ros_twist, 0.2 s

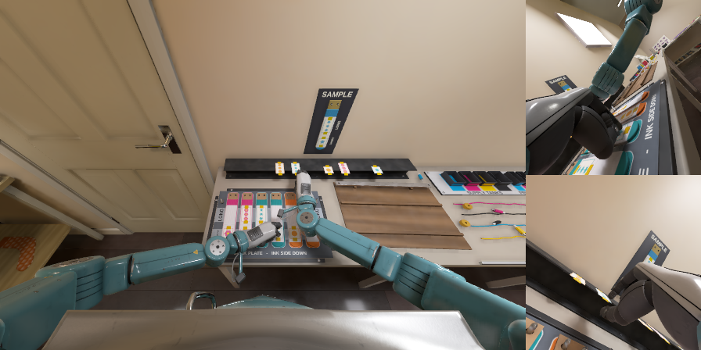R 566 -143 65, 77 -1 -64, 64 -13 76, 9, tips 15 29 125, 15 64 126, 6 44 75. L 346 -51 26, 29 -51 -81, -40 70 -59, 0, tips 21 -44 80, 18 -48 124, 6 -43 75. Base. Head 0 50. Camera 111 0 628, 64 0 -77, 0 -100 0

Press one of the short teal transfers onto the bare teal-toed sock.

right_twist: {linear: {x: 0.000, y: 0.000, z: 0.000}, angular: {x: 0.00, y: 0.00, z: 0.00}}
right_gripper: {position: 0.010}
right_thumb: {thumb_x: 0.000, thumb_y: 0.000, thumb_z: 0.000}
right_index: {index_x: 0.000, index_y: 0.000, index_z: 0.000}
right_middle: {middle_x: 0.000, middle_y: 0.000, middle_z: 0.000}
left_twist: {linear: {x: -0.045, y: 0.004, z: -0.020}, angular: {x: 0.00, y: 0.00, z: 0.00}}
left_gripper: {position: 0.000}
left_thumb: {thumb_x: 0.000, thumb_y: 0.000, thumb_z: 0.000}
left_index: {index_x: 0.001, index_y: 0.005, index_z: -0.002}
left_middle: {middle_x: 0.000, middle_y: 0.000, middle_z: 0.000}
cmd_vel: {linear: {x: 0.000, y: 0.000}, angular: {z: 0.00}}
head: {pan: 0.00, tilt: 0.00}
